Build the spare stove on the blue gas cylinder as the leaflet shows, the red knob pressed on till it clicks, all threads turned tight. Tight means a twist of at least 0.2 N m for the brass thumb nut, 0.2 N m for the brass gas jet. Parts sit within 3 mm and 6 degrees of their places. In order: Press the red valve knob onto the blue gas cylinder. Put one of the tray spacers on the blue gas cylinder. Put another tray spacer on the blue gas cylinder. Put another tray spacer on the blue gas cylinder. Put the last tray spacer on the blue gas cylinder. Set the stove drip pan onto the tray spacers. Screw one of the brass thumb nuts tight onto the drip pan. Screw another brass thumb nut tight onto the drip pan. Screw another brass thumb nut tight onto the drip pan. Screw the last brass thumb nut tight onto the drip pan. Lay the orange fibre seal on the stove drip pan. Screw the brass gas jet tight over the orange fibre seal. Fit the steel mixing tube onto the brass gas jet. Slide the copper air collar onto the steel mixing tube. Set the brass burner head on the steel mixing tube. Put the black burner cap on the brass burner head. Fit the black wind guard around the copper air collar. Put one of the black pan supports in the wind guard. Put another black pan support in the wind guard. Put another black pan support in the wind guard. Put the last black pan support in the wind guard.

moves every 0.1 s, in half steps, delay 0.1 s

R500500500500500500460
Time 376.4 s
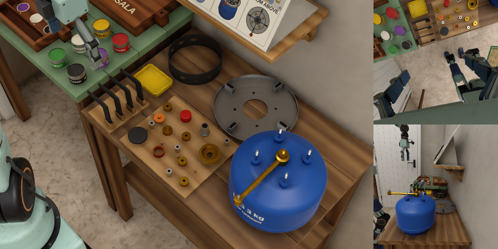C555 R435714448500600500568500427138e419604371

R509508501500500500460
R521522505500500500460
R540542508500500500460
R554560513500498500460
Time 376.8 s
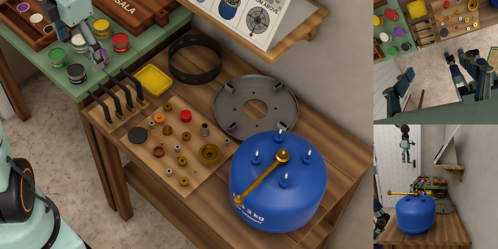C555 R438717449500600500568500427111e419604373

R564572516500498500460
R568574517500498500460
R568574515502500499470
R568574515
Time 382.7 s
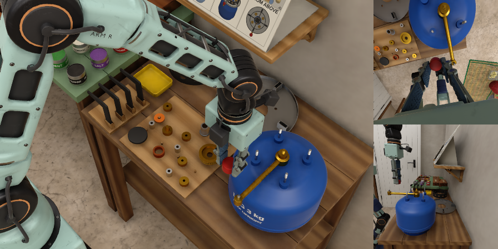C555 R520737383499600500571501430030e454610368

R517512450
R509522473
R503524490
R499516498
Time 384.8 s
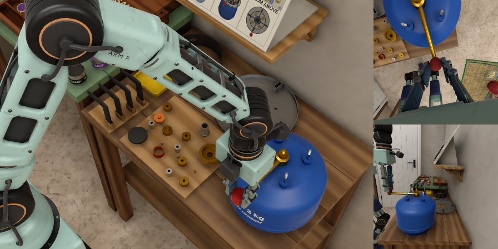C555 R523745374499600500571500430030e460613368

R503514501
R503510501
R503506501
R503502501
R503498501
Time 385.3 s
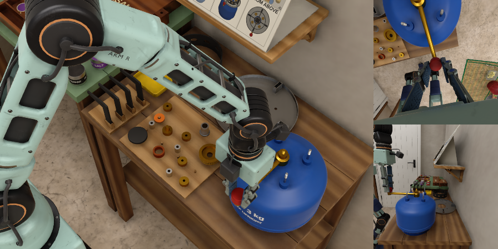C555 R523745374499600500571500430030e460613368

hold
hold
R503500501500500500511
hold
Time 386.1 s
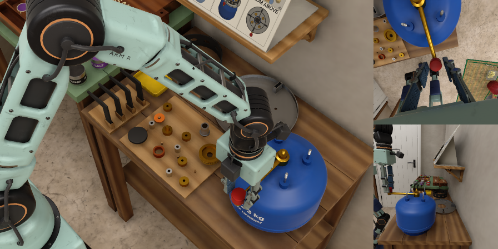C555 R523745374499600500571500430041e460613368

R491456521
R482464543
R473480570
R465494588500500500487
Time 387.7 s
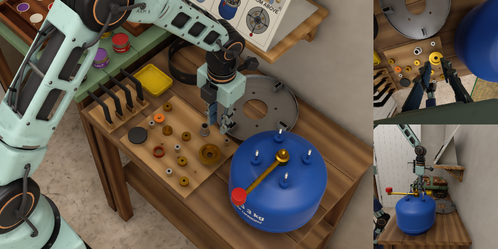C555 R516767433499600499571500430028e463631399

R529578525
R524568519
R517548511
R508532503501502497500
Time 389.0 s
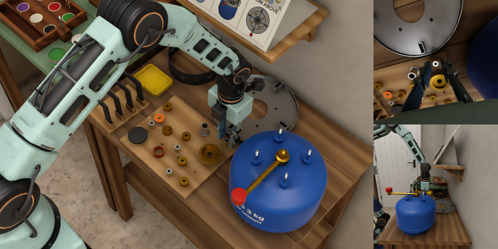C555 R522793439500600499571500429028e475655409

hold
R500500500
R500500500500500500472
hold
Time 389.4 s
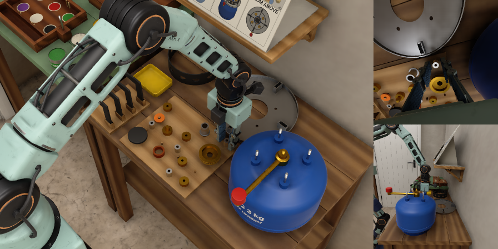C555 R521795439500600500571500429028e475655409

hold
hold
hold
hold
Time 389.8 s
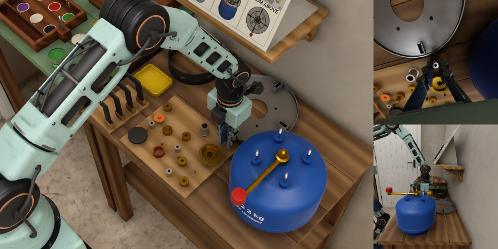C555 R521795439500600500571500429015e475655409

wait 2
R500478500
R500454500
R500434494
R499422487
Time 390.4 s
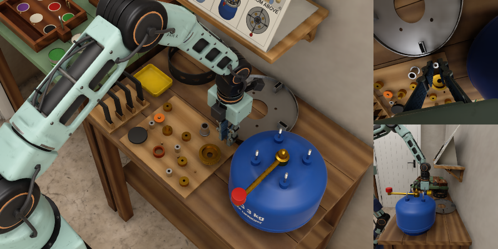C555 R521790439500600500571500429015e474651408

R498408477
R496402467
R496402463
R500404461
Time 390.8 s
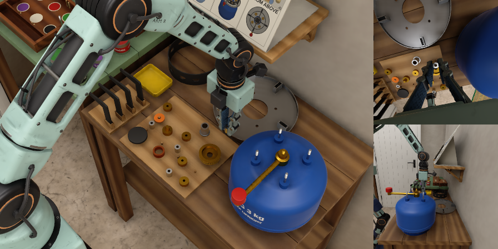C555 R521770434500600500571500429015e468637401

R508402459
R516408458
R532418454
R549424449
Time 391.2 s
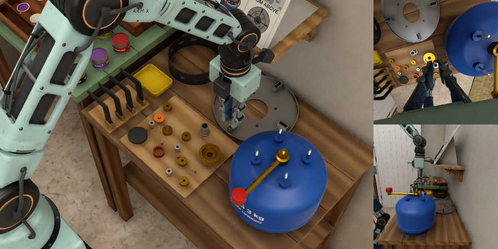C555 R523747424500600500571500429015e461623388

R565438445
R577452445
R587470447
R593482452
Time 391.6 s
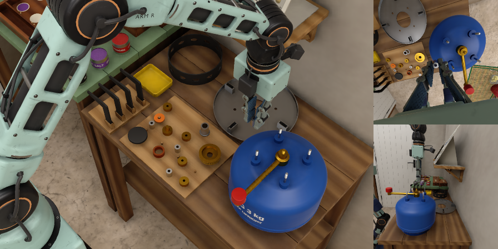C555 R535735414500600500571500429015e465622383

R594494455
R589500459
R574510465
R558516473
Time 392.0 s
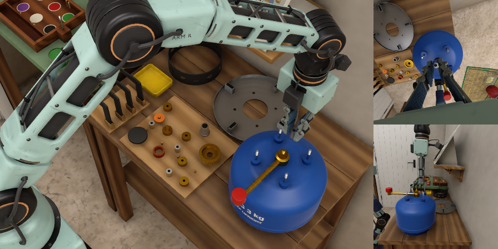C555 R558733403499600500571500429015e480633380

R532522488
R511522496
R500516500
hold
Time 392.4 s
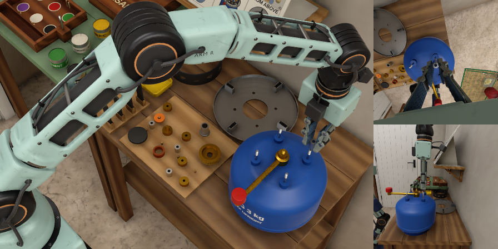C555 R564737400499600500571500429015e483637379

hold
hold
R500502500
R499506498e500502506
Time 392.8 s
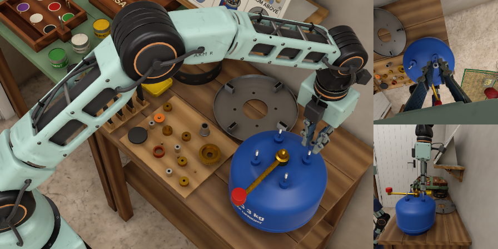C555 R563738400500600500571500429015e483637380

R499510498e500502506
R498510501e501504504
R500510500e501504502
R500510500
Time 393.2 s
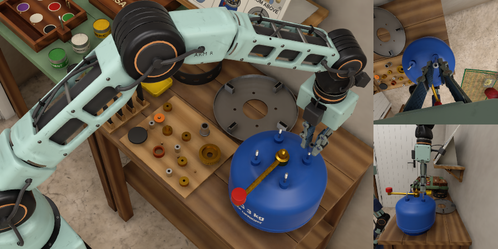C555 R563740400500600500571500429015e483638381

R500510500
R500510500
R500510500
R500510500
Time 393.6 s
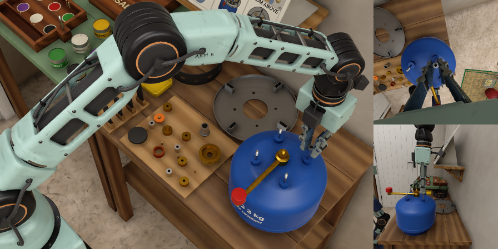C555 R563742400500600500571500429015e484638381

R500510500
R500510500
R500510500
R500510500
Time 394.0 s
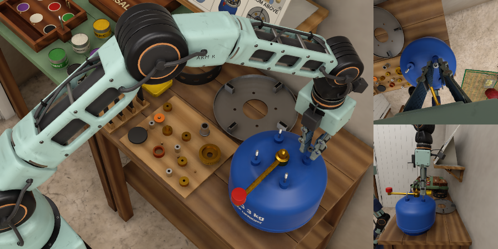C555 R563745400500600500571500429015e484639381

R500512500
R500512500
R500510500
R500508500
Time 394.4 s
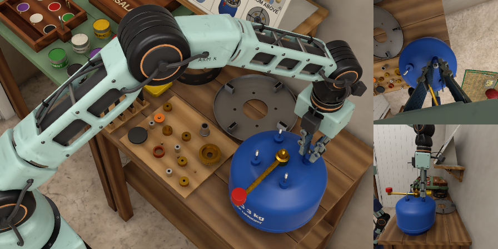C555 R563747400500600500571500429015e485640381

R500510500
R500510500
R500508500
hold
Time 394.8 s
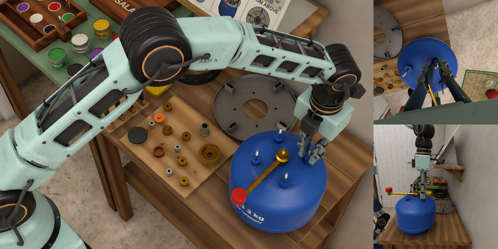C555 R563749400500600500571500429015e486641381

hold
hold
R500500500500500500511
hold
hold
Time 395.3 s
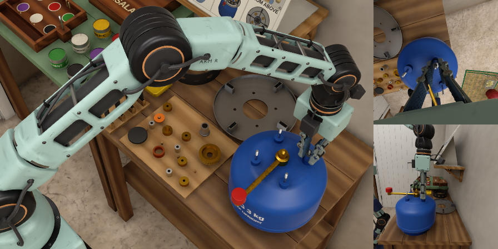C555 R563749400500600500571500429018e486641381

hold
R500488500
R500468500
R496448501
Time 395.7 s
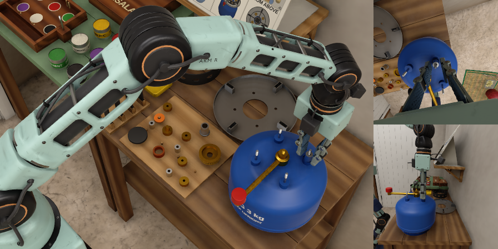C555 R563746400500600500571500429026e485640381

R490436506
R467442515500496500500
R438462528501492502500
R416484538500490500503
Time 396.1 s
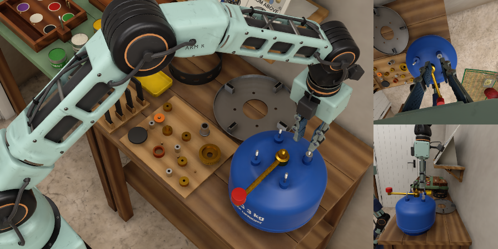C555 R558735402500600500572500431026e480634380

R406496545498490501500
R400506547499490503500
R405516543501490502500
R411528541501490502500
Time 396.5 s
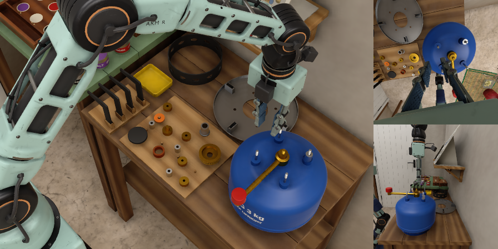C555 R538735412500600500577500436029e467623382

R411538541498490501500
R413550542498488501500
R420558537501488502500
R425570533501490502500
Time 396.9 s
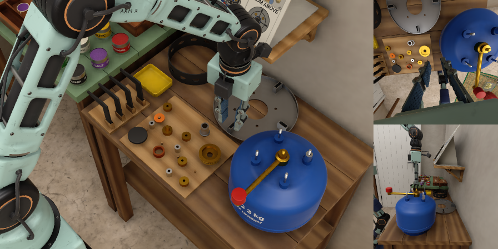C555 R519744421500600500582500443029e459619385

R433576532500490500500
R435580531500488500500
R438582528501490502500
R438584528501490502500
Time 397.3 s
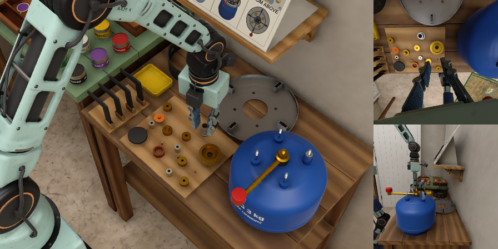C555 R504761427500600499587500450029e458623392

R441584529500490500500
R447576524502490499500
R458566518502492499500
R470554511500494500500
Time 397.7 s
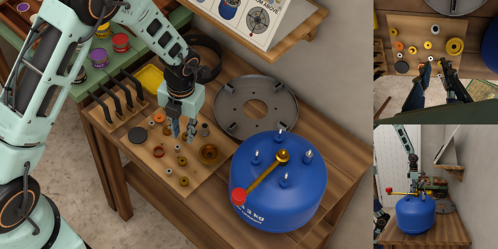C555 R492779433500600500590500456029e459631402

R485538506
R497520503
R500508500
R500502500
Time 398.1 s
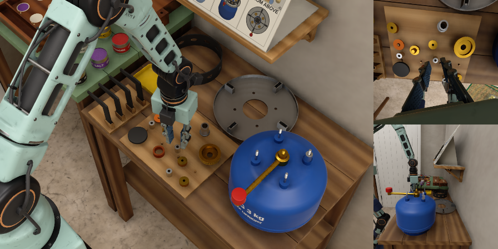C555 R489786434500600499591500458029e461637407

hold
hold
R500512500
R500524500
R500530500
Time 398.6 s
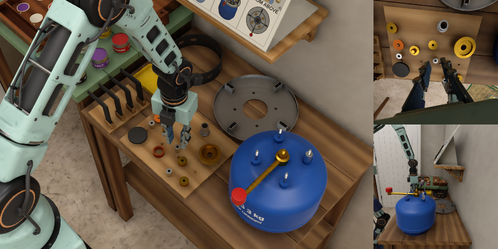C555 R489788434500600499591500458029e462639408

R501530502
R499526503
R498516501
R500508500
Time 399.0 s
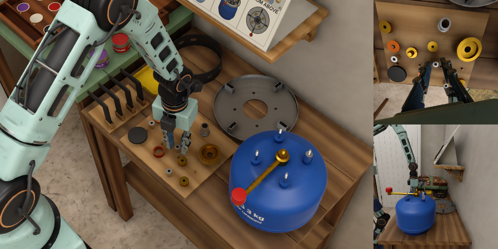C555 R489794434500600499591500458029e464643410

hold
R500500500
R500500500502500499471
hold
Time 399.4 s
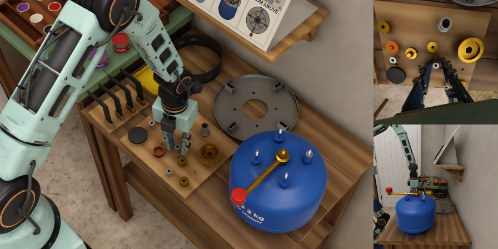C555 R489794434500600499591500458029e464643410

hold
hold
hold
hold
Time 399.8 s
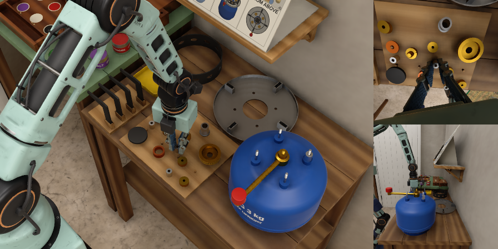C555 R489794434500600500591500458015e464643410

hold
hold
R500476500
R501452497e480464486
R509432490
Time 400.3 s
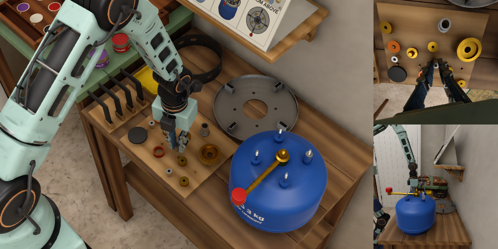C555 R489791434500600500591500458015e463641409

R521422483
R540418470
R551416461499500503500
R556418457
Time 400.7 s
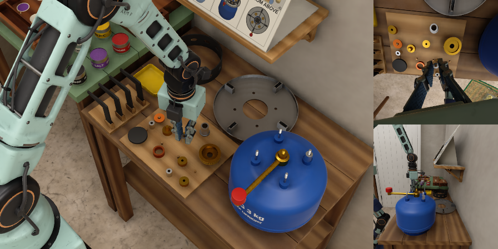C555 R496771428500600501591500458015e460627397

R557418459
R557418459
R558418456
R560420456
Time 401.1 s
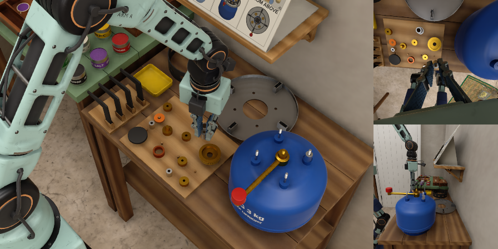C555 R507755420499600501591501458015e459620388

R562424455
R567430451
R570436448
R567450451
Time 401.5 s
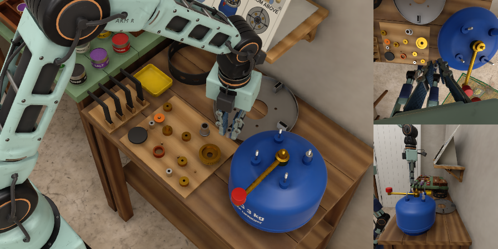C555 R521739410499600501591501458015e459616378

R560468456
R547492465
R532510477
R518520487
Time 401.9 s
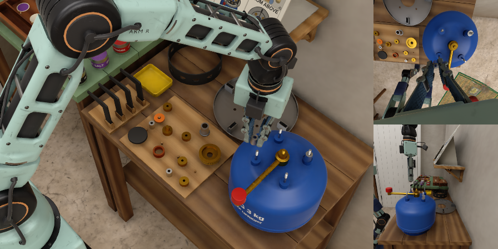C555 R533734401499600500591501458015e463617374

R505524496499500498500
R500516500
hold
hold
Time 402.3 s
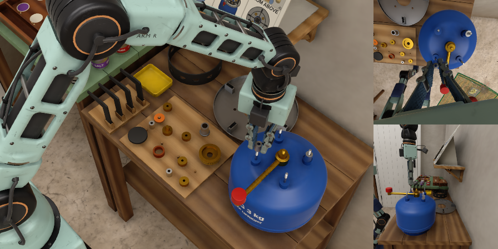C555 R534738400499600500591501458015e465619375

hold
R500502500
R500506500
R500510500
R501512502
